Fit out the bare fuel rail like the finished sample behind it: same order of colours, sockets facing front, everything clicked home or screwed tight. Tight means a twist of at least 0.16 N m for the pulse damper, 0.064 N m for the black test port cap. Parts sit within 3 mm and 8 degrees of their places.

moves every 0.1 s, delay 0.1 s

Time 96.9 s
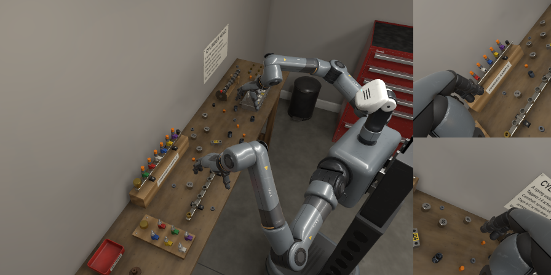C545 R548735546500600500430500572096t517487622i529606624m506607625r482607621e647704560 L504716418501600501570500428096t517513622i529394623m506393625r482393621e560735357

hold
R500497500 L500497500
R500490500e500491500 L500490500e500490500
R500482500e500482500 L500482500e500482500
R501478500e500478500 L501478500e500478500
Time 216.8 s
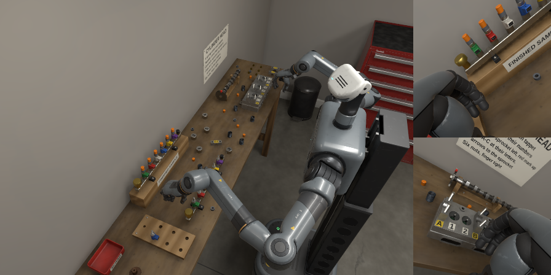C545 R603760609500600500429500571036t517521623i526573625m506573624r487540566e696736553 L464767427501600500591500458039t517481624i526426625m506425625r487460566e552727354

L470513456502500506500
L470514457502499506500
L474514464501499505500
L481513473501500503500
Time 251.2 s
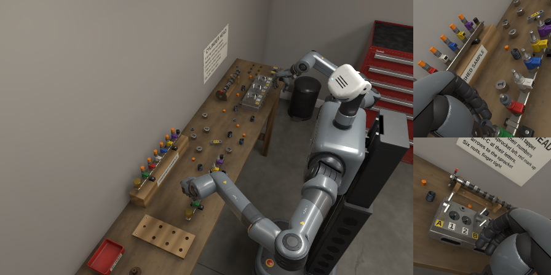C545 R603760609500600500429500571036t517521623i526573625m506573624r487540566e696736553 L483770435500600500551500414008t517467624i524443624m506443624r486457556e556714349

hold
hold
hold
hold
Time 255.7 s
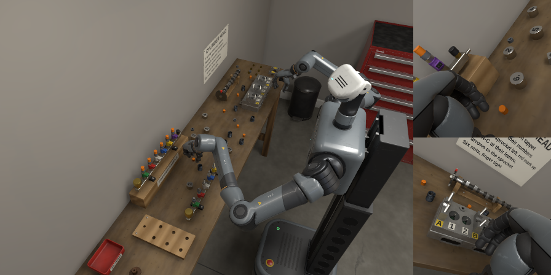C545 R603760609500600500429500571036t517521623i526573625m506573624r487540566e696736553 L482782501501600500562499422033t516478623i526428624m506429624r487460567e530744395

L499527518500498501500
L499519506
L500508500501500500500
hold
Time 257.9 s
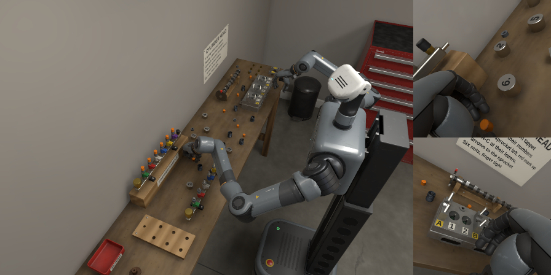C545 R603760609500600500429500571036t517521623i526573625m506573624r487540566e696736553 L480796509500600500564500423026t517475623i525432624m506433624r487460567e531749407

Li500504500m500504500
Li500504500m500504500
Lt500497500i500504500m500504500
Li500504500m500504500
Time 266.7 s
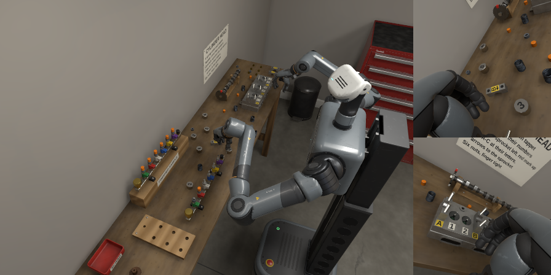C545 R603760609500600500429500571036t517521623i526573625m506573624r487540566e696736553 L521771513503600496543496410033t517478623i526428624m506428624r487460566e528743404

L527513542502508501500e500505536
L527512542502508501500e502505537
L527512543502508501500
L526512543502508501500
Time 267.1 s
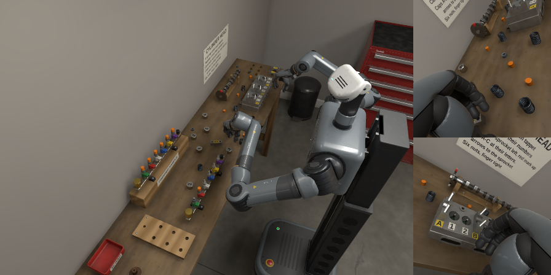C545 R603760609500600500429500571036t517521623i526573625m506573624r487540566e696736553 L532776529501600498533497406033t517478623i526428624m506428624r487460566e529745416

L526513542502508501500
L527514541502508500500
L525515539502508500500
L517521527501506501500
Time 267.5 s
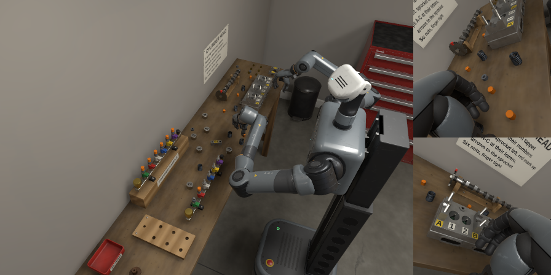C545 R603760609500600500429500571036t517521623i526573625m506573624r487540566e696736553 L544782548500600499522499402033t517478623i526428624m506428624r487460566e533746433

L508525513501503501500
L502518504
hold
hold
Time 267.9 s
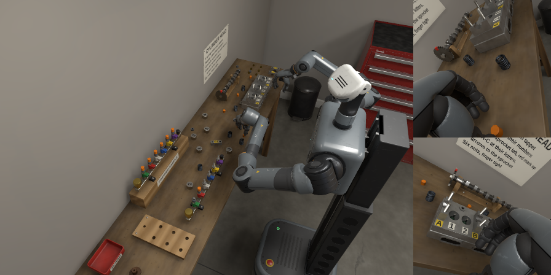C545 R603760609500600500429500571036t517521623i526573625m506573624r487540566e696736553 L547790553499600500517500401033t517478623i526428624m506428624r487460566e537748440

hold
hold
L501502498
L502503496500500499500
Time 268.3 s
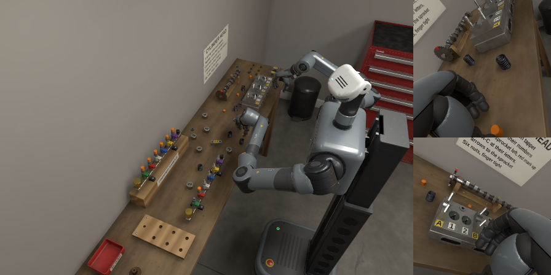C545 R603760609500600500429500571036t517521623i526573625m506573624r487540566e696736553 L547790553499600500517500402033t517478623i526428624m506428624r487460566e537749439

L502503495
L502503497
L502505499
L502505500
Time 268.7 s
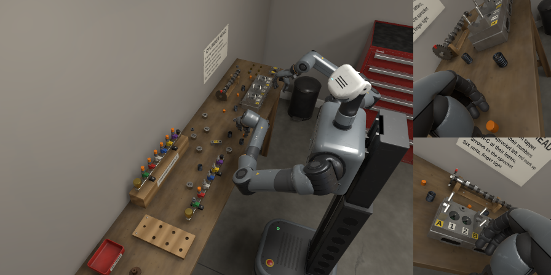C545 R603760609500600500429500571036t517521623i526573625m506573624r487540566e696736553 L548792552500600500517500402033t517478623i526428624m506428624r487460566e537750438

L502505500
L501505500
L501506500
L501506500
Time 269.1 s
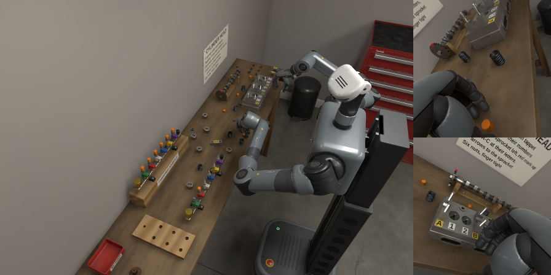C545 R603760609500600500429500571036t517521623i526573625m506573624r487540566e696736553 L549794552500600500517500402033t517478623i526428624m506428624r487460566e538751438

L500506500
L500505500
L500505500
L500506500e499498500
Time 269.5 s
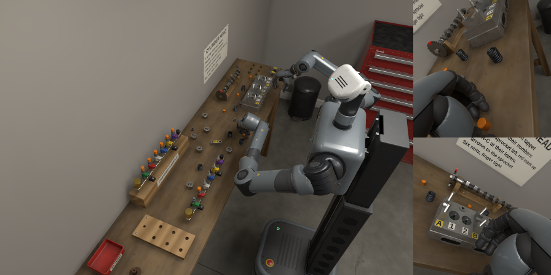C545 R603760609500600500429500571036t517521623i526573625m506573624r487540566e696736553 L549796552500600500517500402034t517478623i526428624m506428624r487460566e538752438

L500500499e500500500
hold
hold
hold
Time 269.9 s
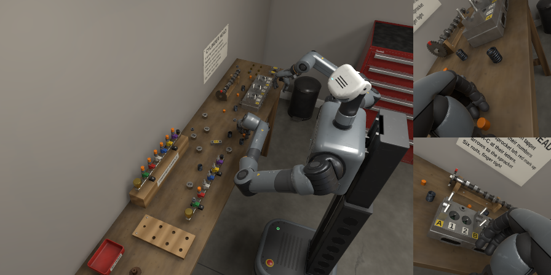C545 R603760609500600500429500571036t517521623i526573625m506573624r487540566e696736553 L549796552500600500517500402034t517478623i526428624m506428624r487460566e538752438

hold
hold
Lt500495500i500504500m500504500
L500501500
Lt500495500i500504500m500504500
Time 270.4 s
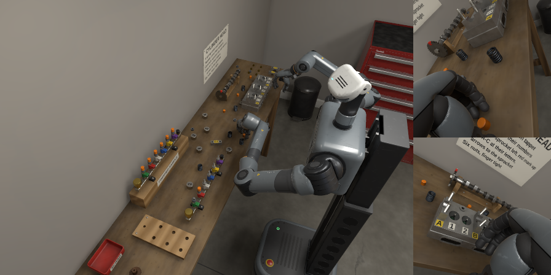C545 R603760609500600500429500571036t517521623i526573625m506573624r487540566e696736553 L549796552500600500517500402032t517477624i526429624m506429624r487460566e538752438

Lt500495500i500504500m500504500
Li500504500m500504500
Lt500495500i500504500m500504500
Lt500495500i500504500m500504500
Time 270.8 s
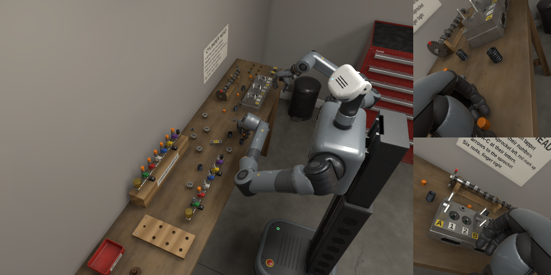C545 R603760609500600500429500571036t517521623i526573625m506573624r487540566e696736553 L549796552500600500517500402022t517473624i525435625m506435624r487460566e538752438

Lt500494500i500505500m500504500
Lt500494499i500505500m500504500
Lt500493499i500505500m500504500
Lt500494500i500505500m500505500
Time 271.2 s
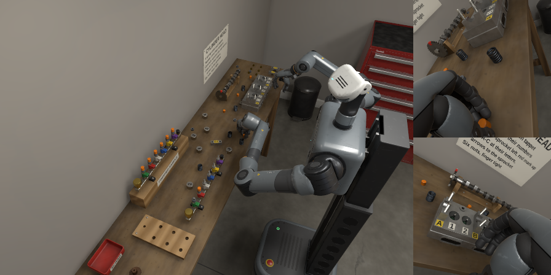C545 R603760609500600500429500571036t517521623i526573625m506573624r487540566e696736553 L549796552500600500517500402011t517468624i525441625m506440624r487460566e538752438

Lt501500500i500505500m500499500
Lt501497499i500501499m500501499
Lt501491497i500503498m500504498r500500499
Lt501485495i500505497m500507497r500500497
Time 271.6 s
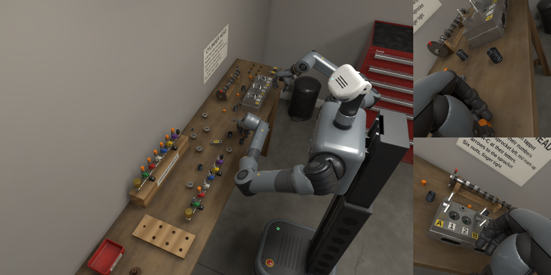C545 R603760609500600500429500571036t517521623i526573625m506573624r487540566e696736553 L549796552500600500517500402008t517467624i524444625m506441624r487460566e538752438

Lt502484495i500506498m500507497
L499498500t502486495r500500497
L499482499t502487496r500500497
L497466496500499500500r500500497
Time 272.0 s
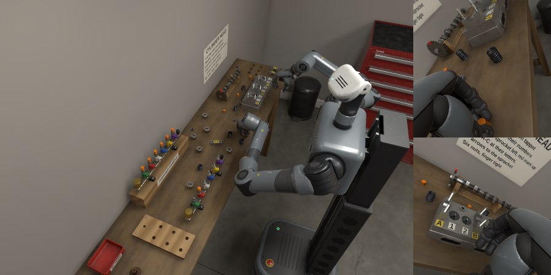C545 R603760609500600500429500571036t517521623i526573625m506573624r487540566e696736553 L549796552500600500517500402005t517464623i524444624m506441624r487460563e538752438

L491461483500496500500i499507498r500500497
L484465470500493500500
L478474460500491500500r500499497
L475482454500491500500
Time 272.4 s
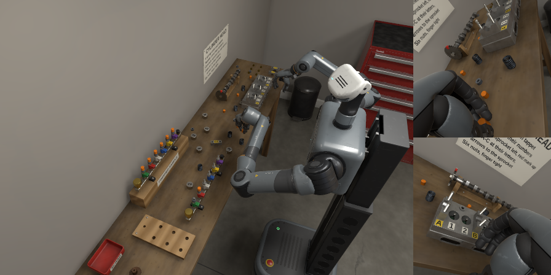C545 R603760609500600500429500571036t517521623i526573625m506573624r487540566e696736553 L544780543500600501524501403005t517464623i524444625m506442624r487460559e533748428

L475485452499491500500e491497456
L475486453499491500500t501487496r500499499e494495457
L475486453499491500500e497495457
L475486453499491500500e500494457
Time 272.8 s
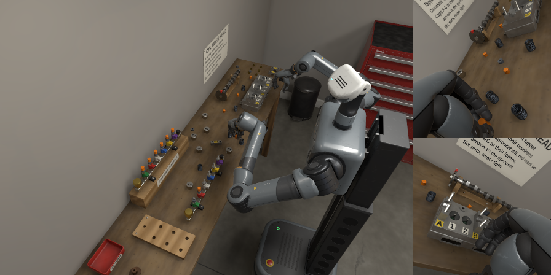C545 R603760609500600500429500571036t517521623i526573625m506573624r487540566e696736553 L534774525500600501536501407005t517464623i524444625m506442624r487458557e530747414

L474486453499491499500e502492457
L474486452499491499500
L474487452499491500500
L475488453500491500500
